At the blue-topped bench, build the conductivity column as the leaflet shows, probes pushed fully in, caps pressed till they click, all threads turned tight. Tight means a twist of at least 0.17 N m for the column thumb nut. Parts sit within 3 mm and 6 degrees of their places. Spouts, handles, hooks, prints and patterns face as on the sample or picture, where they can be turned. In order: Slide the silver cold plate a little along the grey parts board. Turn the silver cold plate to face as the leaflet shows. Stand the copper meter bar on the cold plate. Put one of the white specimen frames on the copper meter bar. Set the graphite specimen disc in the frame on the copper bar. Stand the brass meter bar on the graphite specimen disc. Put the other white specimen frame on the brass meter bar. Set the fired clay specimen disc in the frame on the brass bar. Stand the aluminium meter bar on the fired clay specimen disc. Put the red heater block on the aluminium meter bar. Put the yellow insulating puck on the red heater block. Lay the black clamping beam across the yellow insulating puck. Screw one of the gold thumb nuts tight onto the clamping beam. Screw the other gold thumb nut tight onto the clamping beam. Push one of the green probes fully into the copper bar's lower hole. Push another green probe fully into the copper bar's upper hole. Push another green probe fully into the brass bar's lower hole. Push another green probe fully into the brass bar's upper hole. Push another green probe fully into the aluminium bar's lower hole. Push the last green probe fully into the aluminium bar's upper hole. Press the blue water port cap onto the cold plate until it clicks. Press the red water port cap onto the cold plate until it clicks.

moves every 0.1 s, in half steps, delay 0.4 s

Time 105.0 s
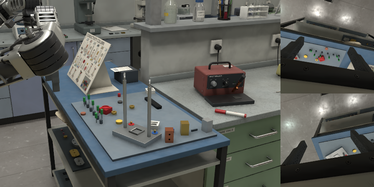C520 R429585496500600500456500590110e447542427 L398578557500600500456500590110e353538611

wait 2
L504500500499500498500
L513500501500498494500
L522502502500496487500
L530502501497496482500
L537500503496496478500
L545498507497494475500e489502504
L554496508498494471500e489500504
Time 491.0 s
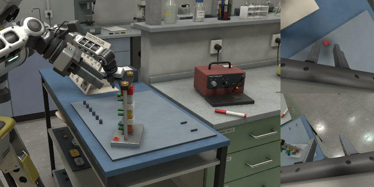C520 R475568456578562508511500401058e390554396 L470636641518585550595499468032e401569649

L504540511
L503532509
L503520507
L501510504
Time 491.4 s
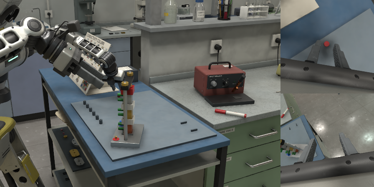C520 R475568456578562508511500401058e390554396 L471641642517585550595500468032e402570648

L501504502
L500502500
hold
L500500500500500500476
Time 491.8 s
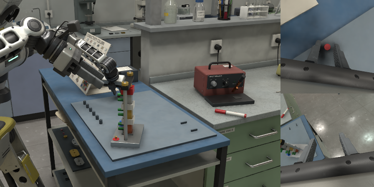C520 R475568456578562508511500401058e390554396 L472647644517585550595500468032e404571648

L500500500
hold
hold
hold
hold
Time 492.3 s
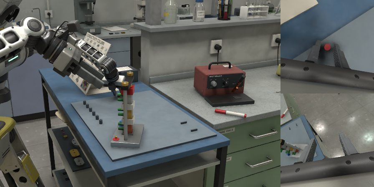C520 R475568456578562508511500401058e390554396 L472647644517585550595500468032e404572648

L500494500
L499488498
L500478487500502500500
L501470474502506499500
L500468449502510499500e510488498
L498470426502514499500e521490492
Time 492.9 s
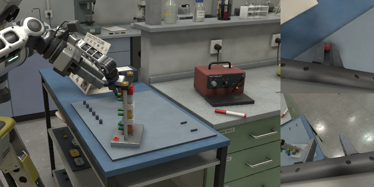C520 R475568456578562508511500401058e390554396 L472647644517585550595500468014e404572648

L497474407500518500500e532492488
L498480396500520500500
L496484393500518500500
L496486391500518500500
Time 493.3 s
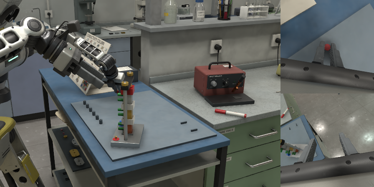C520 R475568456578562508511500401058e390554396 L471641638520584550593500464014e404570648

L494490391498516501500
L494492391498514501500e572496452
L496494391498512501500e575494442
L496496391500512500500e575498432
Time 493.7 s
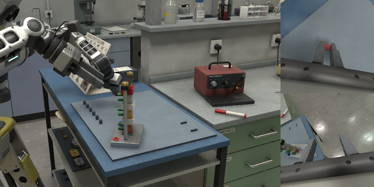C520 R475568456578562508511500401058e390554396 L471637617527584547587499451014e413569644

L495500389499512503500
L497500390498512501500
L500500391498510501500
L500500391498510501500
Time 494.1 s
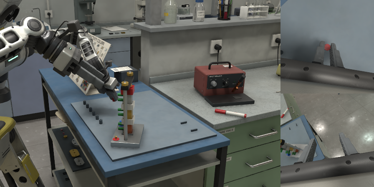C520 R475568456578562508511500401058e390554396 L470634593532584543581499442014e427568634

L502500390500510500500e547506403
L502502390500510500500e540506400
L506502389498510501500e531508399
L508502390498510501500e522506400
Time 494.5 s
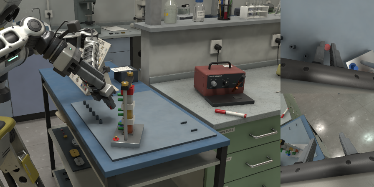C520 R475568456578562508511500401058e390554396 L470634570535585540576500436014e442570617

L511498391499510498500
L511498393499510498500
L510498402500510500500
L512498417498510501500
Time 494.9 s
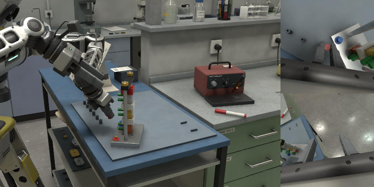C520 R475568456578562508511500401058e390554396 L470635546537585538572500430014e451572595

L508498441497508499500
L506498466
L503500484
hold
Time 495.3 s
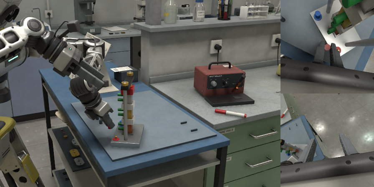C520 R475568455578562508511500401058e390554396 L473634523540585535567500425014e453573574

hold
L501500502
hold
hold
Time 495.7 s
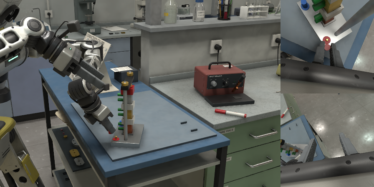C520 R475568456578562508511500401058e390554396 L474634514541585533564499423014e452574567

L506502504
L512504510500502500500
L519510516
L520516518
L515520511
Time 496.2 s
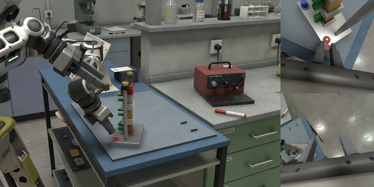C520 R475568456578562508511500401058e390554396 L474634514541585533564499423014e452574567

L508520505
L503518503
L501518502
L500518500
